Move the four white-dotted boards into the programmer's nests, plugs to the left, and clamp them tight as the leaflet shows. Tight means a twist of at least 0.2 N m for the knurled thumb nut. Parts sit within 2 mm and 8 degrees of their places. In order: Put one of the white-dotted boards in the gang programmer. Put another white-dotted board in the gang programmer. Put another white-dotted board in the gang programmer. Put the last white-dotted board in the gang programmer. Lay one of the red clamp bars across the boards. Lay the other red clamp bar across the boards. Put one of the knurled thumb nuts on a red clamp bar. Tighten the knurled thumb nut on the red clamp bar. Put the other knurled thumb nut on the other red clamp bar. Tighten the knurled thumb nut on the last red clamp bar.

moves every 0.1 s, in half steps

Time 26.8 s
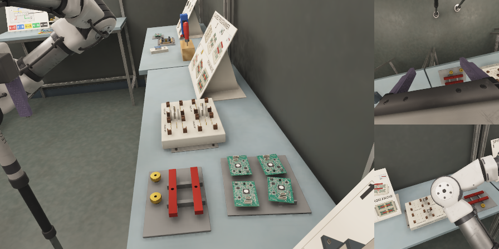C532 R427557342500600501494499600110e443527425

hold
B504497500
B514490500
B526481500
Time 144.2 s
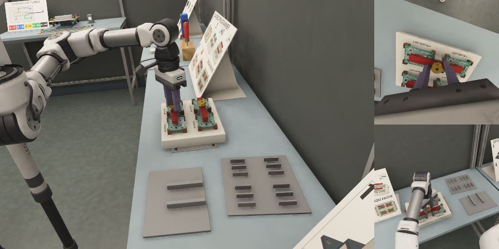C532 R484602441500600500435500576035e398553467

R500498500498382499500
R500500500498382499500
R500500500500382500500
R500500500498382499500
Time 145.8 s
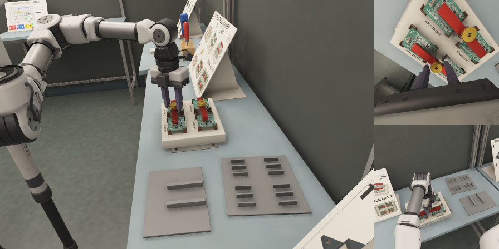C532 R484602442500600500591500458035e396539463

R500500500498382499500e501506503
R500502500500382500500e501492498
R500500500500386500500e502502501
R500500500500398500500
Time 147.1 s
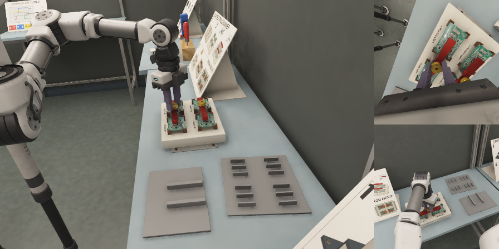C532 R484602442500600501568500573026e397537463

R498500499500576500500
R498500499500600500500
R500500500500612500500
R500500500502618501500
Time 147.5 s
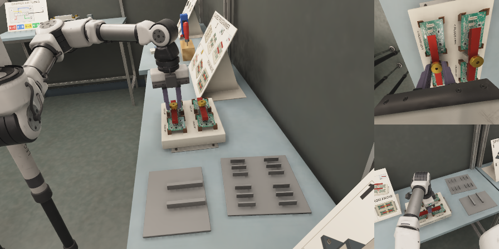C532 R484602442500600500600500505026e397544465

R500500500502618501500
R500500500502618501500e506540510
R500500500500618500500
R500500500500618500500
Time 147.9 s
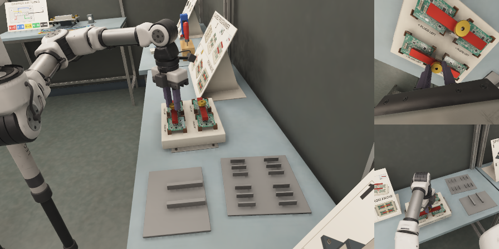C532 R484602442501600500566500425026e397552467

R500500500500618500500
R500500500502618501500
R500500500502618501500
R501500498502618501500e502502501
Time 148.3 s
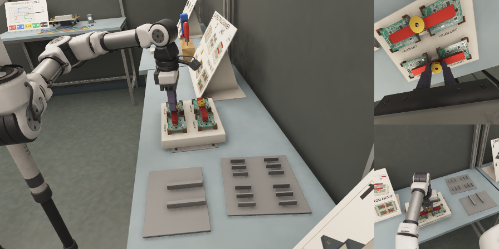C532 R484602442500600500483500401026e398557468

R501500498502618501500e501488498
R501500498502618501500
R501500498500618500500e502508501
R499500497500618500500e498494499
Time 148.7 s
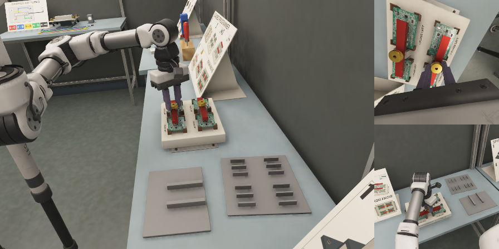C532 R484602442500600500413500451026e399557468

R499500497500618500500
R499500497500620500500
R499500497500620500500e501492498
R499498497502618501500e499482497
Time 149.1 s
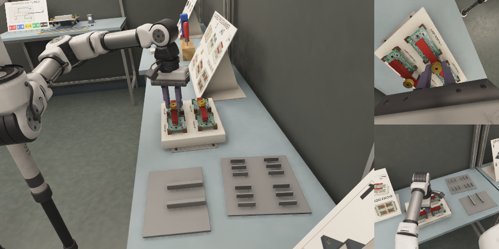C532 R484602442500600500408500538026e399557468

R499500497502618501500
R499498497501618503500e503510502
R498498499501616503500e501486498
R498498499502604501500
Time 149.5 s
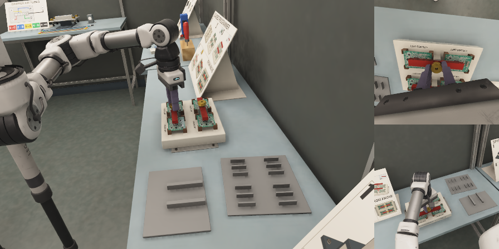C532 R484602442500600500470500595026e399557468

R498498499500584500510
R498498499500548500500
R498498499502516501500
hold
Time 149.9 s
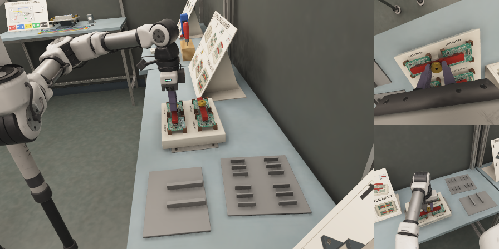C532 R484602442500600500500500600031e399558468

hold
hold
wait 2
R500500500498464499500
R500500500498424499500e495480497
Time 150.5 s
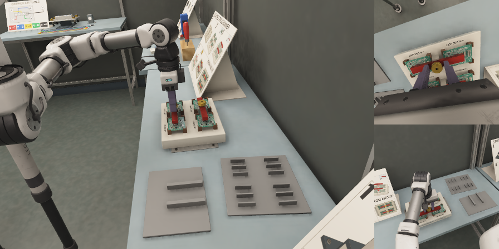C532 R484602442500600500489500599036e399557468

R500500500500400500500
R500500500500388500500
R500500500498384499500
R500500500498382499500
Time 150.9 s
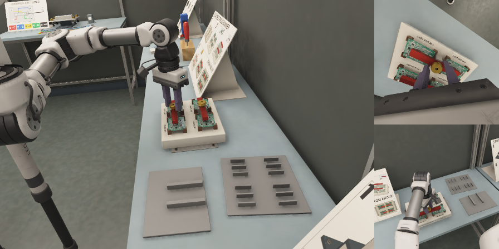C532 R484602442500600500420500560036e398551467

R501500498498382499500
R500500500498382499500e494464490
R500500500498382499500
R500500500498382499500
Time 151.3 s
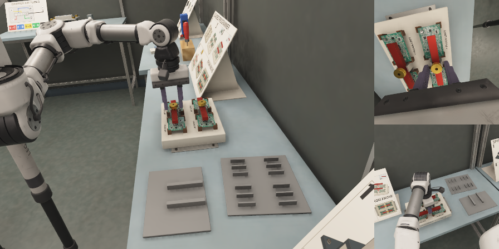C532 R484602442500600500403500475036e397544465

R500500500498382499500
R500500500500382500500e499488497
R500500500500382500500e500496500
R500500500498382499500e500502500
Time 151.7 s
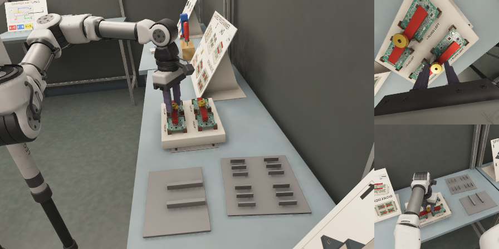C532 R484602442500600500459500409036e396540464

R500500500498382499500e500502500
R500500500500382500500e500498500
R500500500500382500500e502504501
R500500500500382500500
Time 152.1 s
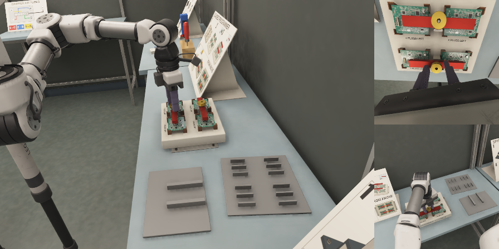C532 R484602442500600500546500411036e396540464

R500500500498382499500e499504502
R500500500498382499500e499504502
R500502500500384500500e501508503
R500500500500382500500e502502501
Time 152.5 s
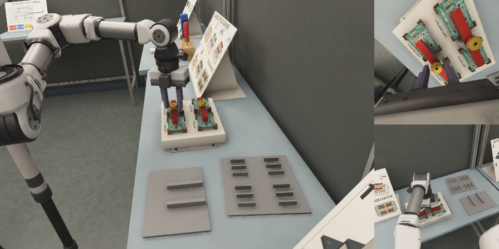C532 R484602442500600500598500479036e396540464

R500500500500382500500e500500500
R500500500500384500500e502502501
R500500500500398500500
R500500500498416499479
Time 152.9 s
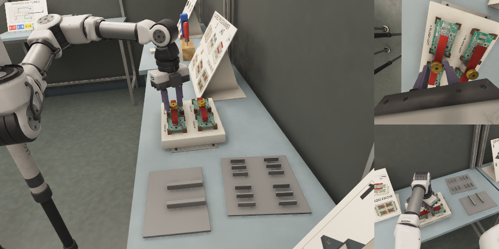C532 R484602442500600500580500560036e397540464

R500500500500450500500
R500500500500484500500
hold
hold
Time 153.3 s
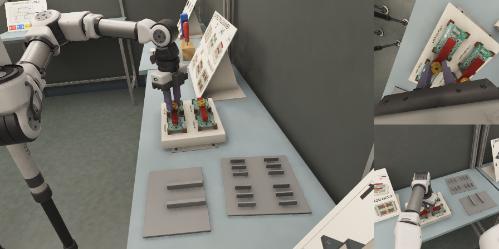C532 R484602442500600500565500576026e397537463

hold
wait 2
R498500499500536500500
R498500499500576500500e501530510
R498500499502600501500
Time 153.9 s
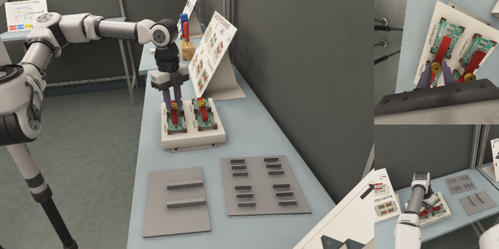C532 R484602442500600500583500555026e396540464

R500500500502614501500
R500500500500618500500
R500500500500618500500e503542511
R500500500502618501500
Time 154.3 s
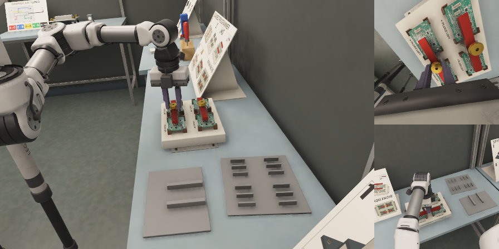C532 R484602442500600500596500472025e397548466

R500500500502618501500
R500500500500618500500
R500500500500618500500
R500500500500618500500
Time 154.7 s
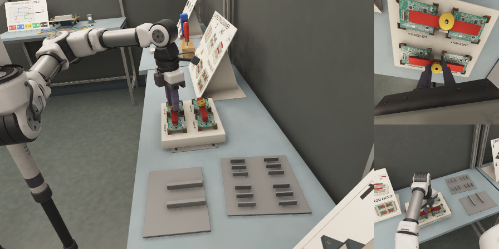C532 R484602442501600500538500407025e398554467

R498500499502618501500
R498500499502618501500e503514502
R498500499502618501500e501492498
R498500499502618501500
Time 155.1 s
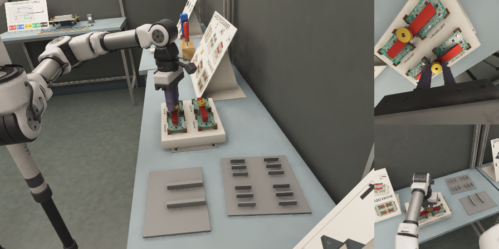C532 R484602442501600500452500413025e398557468

R498500499502618501500
R499500497502618501500e501490498
R499500497502618501500
R498500499502618501500
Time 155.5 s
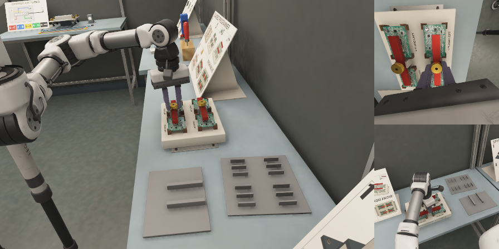C532 R484602442500600500401500483025e398557468

R498500499501618503500e500496500
R499500497501618503500e498484499
R498500499502618501500
R498500499502620501500
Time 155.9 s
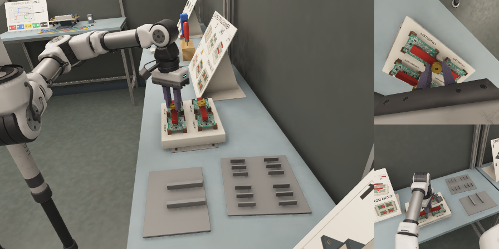C532 R484602442500600500425500566025e399557468

R498500499501616503500e501488498
R498500499501604503500e497480498
R498500499502584501510
R498498499502548501500
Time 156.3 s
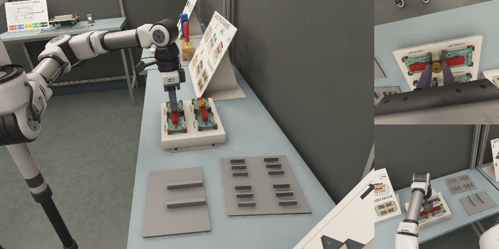C532 R484602442500600500492500600025e399557468

hold
R498498499500502500500
hold
R500500500
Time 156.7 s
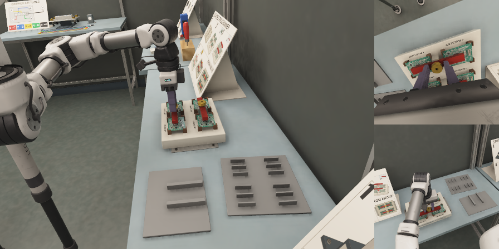C532 R484602442500600500500500600035e398557468

hold
hold
hold
R500500500500464500500
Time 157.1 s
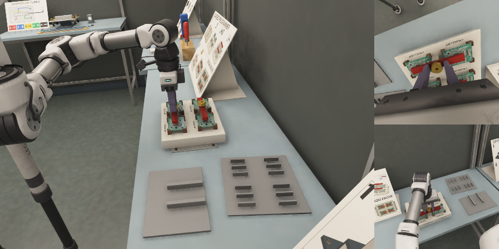C532 R484602442500600500496500600035e399557468

R500500500500424500500
R500500500500400500500
R500500500497388501500
R500500500498384499500e492466493
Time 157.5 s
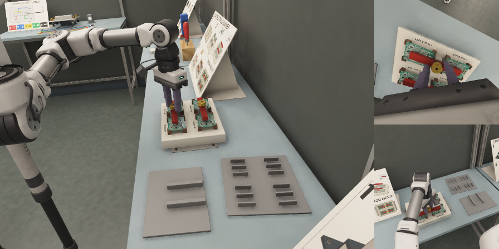C532 R484602442500600500427500569035e398553467

R500500500500382500500
R500500500500382500500
R500500500498382499500
R500500500498382499500
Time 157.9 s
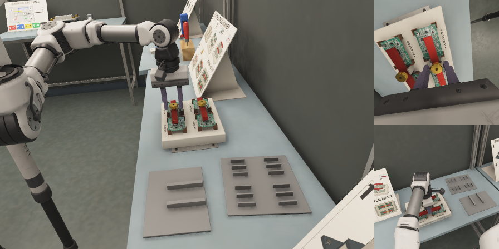C532 R484602441500600500401500486035e397545465

R500498500498382499500
R500500500498382499500
R500500500500382500500e497492498
R500500500500382500500
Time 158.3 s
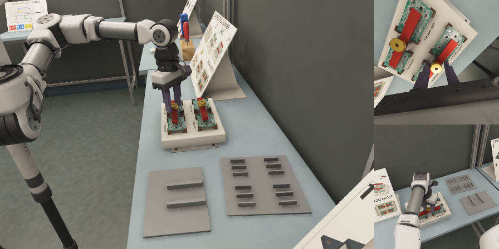C532 R484602441500600500449500414035e396540464

R500500500498382499500e499506502
R500500500498382499500e499504502
R500500500500382500500e499506502
R500500500500382500500e500502500
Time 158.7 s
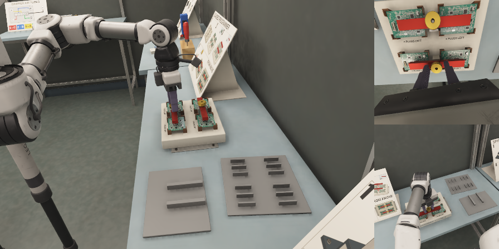C532 R484602442500600500535500406035e396540464

R500500500500384500500
R500500500500382500500e500498500
R500500500500382500500e499502502
R500502500498382499500e501508503
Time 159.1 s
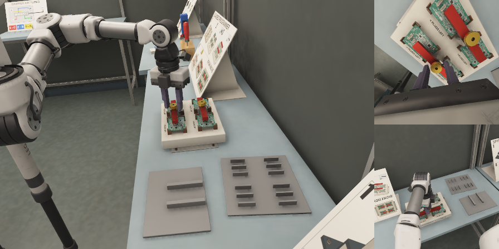C532 R484602442500600500595500469035e396540464

R500500500500382500500e502502501
R500500500500382500500e500500500
R500500500500384500500e502502501
R500500500500398500500
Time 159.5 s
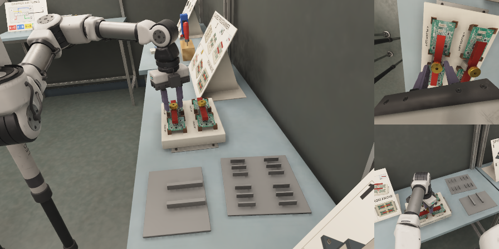C532 R484602442500600500585500553035e397540464

R500500500500416500480
R500500500500450500500
hold
hold
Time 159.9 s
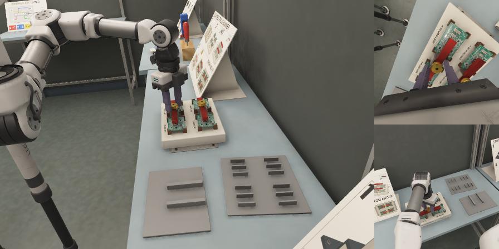C532 R484602442499600500565500576032e397537463

hold
hold
hold
hold
R500500500500532500500
